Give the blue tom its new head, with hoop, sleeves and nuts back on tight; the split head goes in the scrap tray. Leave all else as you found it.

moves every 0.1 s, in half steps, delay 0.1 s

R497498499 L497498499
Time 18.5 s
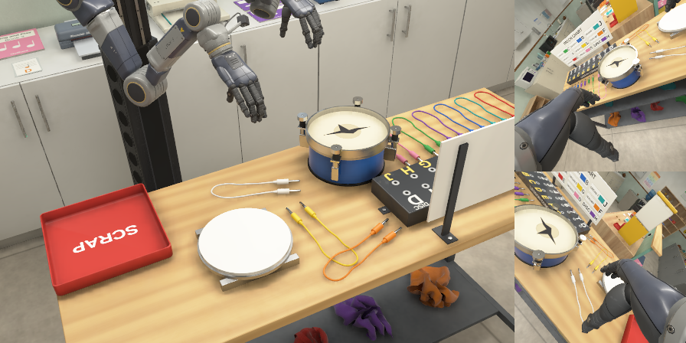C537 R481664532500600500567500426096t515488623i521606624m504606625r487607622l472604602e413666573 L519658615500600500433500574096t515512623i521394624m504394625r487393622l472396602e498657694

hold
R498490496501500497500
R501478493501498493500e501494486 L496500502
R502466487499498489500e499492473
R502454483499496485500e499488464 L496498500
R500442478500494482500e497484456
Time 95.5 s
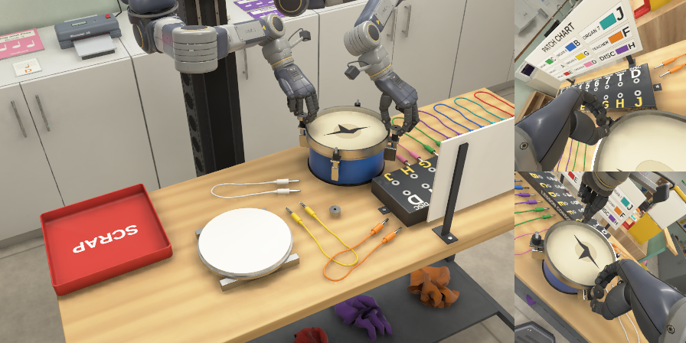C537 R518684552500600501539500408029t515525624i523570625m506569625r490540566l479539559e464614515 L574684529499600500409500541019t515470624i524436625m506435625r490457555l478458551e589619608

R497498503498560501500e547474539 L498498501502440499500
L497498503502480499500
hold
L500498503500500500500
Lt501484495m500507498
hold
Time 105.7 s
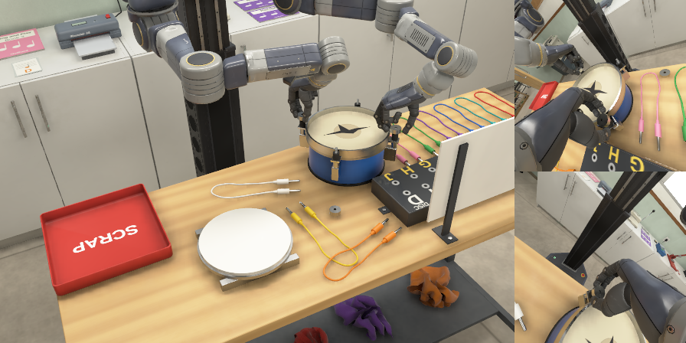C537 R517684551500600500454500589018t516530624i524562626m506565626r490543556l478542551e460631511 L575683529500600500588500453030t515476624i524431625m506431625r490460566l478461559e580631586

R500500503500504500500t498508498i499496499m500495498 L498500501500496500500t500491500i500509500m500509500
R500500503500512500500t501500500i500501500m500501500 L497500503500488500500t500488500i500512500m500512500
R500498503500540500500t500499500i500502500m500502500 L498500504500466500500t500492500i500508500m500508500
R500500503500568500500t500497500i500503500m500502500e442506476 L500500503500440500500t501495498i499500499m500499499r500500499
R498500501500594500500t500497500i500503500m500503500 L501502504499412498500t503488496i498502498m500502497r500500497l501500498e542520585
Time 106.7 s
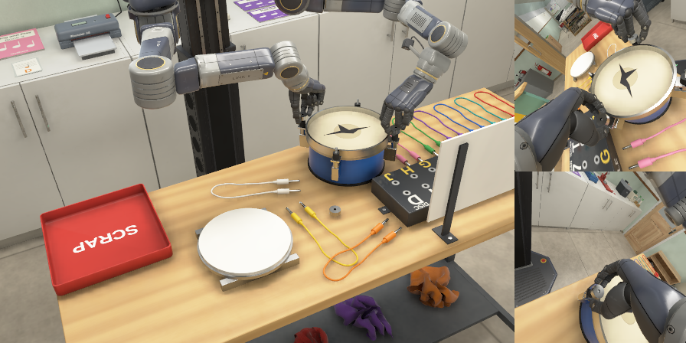C537 R517684552500600500567500575031t515524625i524570626m507570626r490541561l478540555e430623503 L575684529501600501579499561019t514470624i524435625m506436625r490460562l479460556e592635621

R498500501499572498500r500500502l500500502e490402513 L496498501498428501500t504484496r500500497l500499498e507474552
R497498503500566500500r500500502 L496498501499434498500
R497498505502558499500e514430520 L495498504499440498500t504483495r500499498l500499498
R498500504502556499500r500499501l501500502e511488504 L496498501500442500500
R498500501500562500500r500499501e512540487 L496498501500438500500
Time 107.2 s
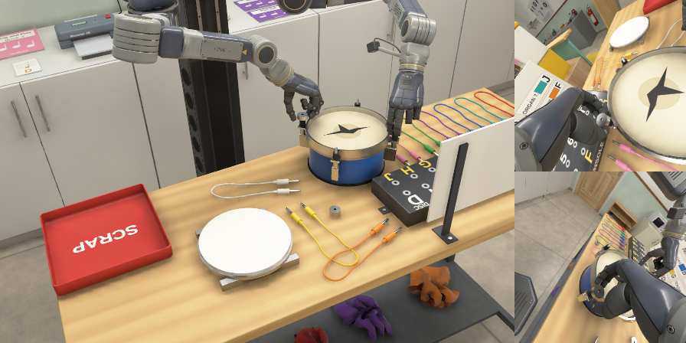C537 R517684552500600500597500523031t515524625i523570626m507570626r490541565l478539558e430605506 L575684530501600500527500596019t514470624i524435625m506436625r491459558l479459553e593625631

R500498500500566500500e525556486 L496498501500436500500r499499499l500499499e498446494
R500496500500570497500 L494498502500432500500e498484486
R500498500499574498500 L496498501499426498500e501504473
R501498502500578500500 L496498501499422498500t504484495r500499499l500500499
R500498503500588500500e600510525 L494498500499414498500
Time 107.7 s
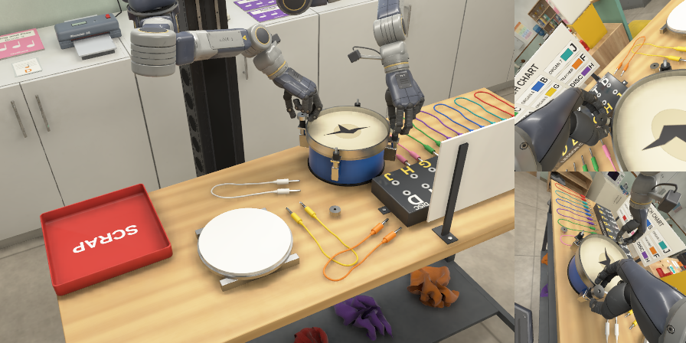C537 R517684552500600500591500459031t515524625i523570626m507570626r490540566l479539560e444613506 L574684530500600501464500593019t515470624i524435625m506436625r490458557l478458551e592619626

R498500501500598500500e611510537 L496498498499404498500
R497500500500606500500 L496498498499394498500
R497500500500612503500e602494560 L496498498500388500500e472510384
R498500501500582503500e569472549 L496498498502416499500
R498498501498536501500 L496498498500464497500
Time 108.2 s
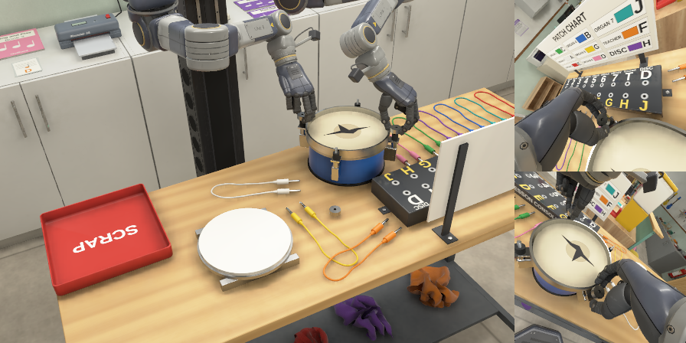C537 R518684552501600500522500402031t515524625i523570626m507570626r490540566l479539560e470613518 L574684530499600500404500528019t515470624i524436625m506437625r490458556l478458551e588619602

L497498500500492497500
hold
hold
hold
R498500501500496500500t500507500i500492500m500493500 L499498498500504500500t502489497i499506498m500505498
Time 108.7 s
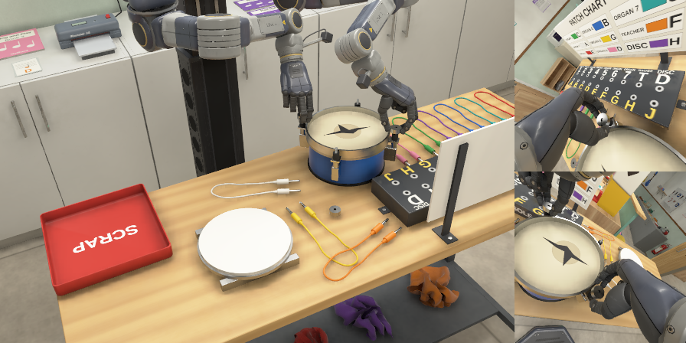C537 R518684552500600500514500401031t515524625i523570626m507570626r490540566l479539560e470612519 L574684530501600500402501520019t515470624i524436625m506437625r490458556l478458551e587619601

R498500501500488500500t500513500i500487500m500487500 L499498498500512500500t500497500i500501500m500501500
R496498501500462500500t500503499i500497499m500498499e471482485 L497498500500534500500t500501500i500499500m500499500
R496498501502432499500t500506497i499498498m500497497r500500499l500500499 L497498500500560500500t500502500i500497500m500497500
R496500501502408499500t500513495i499496497m499494496r500500497l500500497e417480458 L496498501500586500500t500503500i500496500m500496500e519496584
R496498501500396500500t500516495i499494498m499493497 L496498501500602500500
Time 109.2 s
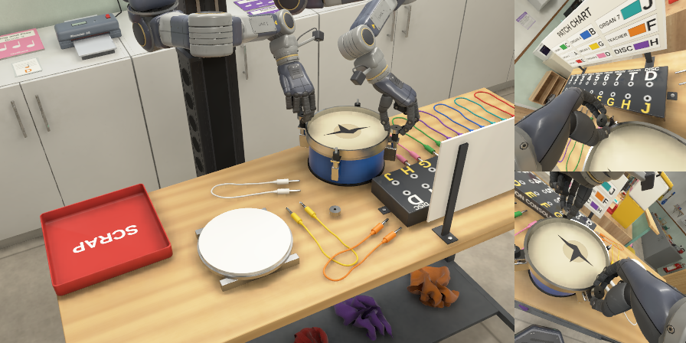C537 R518684552500600501549501413020t516529624i523564625m507565625r490540565l479539559e459608513 L574684529500600500414500551024t515473624i524433625m506434625r490458556l478458551e591618613

R494498500499402498500r500500497l501500497e391490459 L495498504500598500500i500499500m500498500e509492587
R496498498499414498500t499515496i499494499m500493498r500500497 L497498503500586500500t500501500m500498500r500502503l500501501
R496498498500422500500l501501498e413492482 L498498501500578500500t500501500i500499500r500502506l501502505e505504549
R496498498500428500500i499493498r500500497l500500498 L498500501498572501500l500501504
R496500498500432500500t498514496m500492497l500500498e448474500 L500498500498568501500l501501506
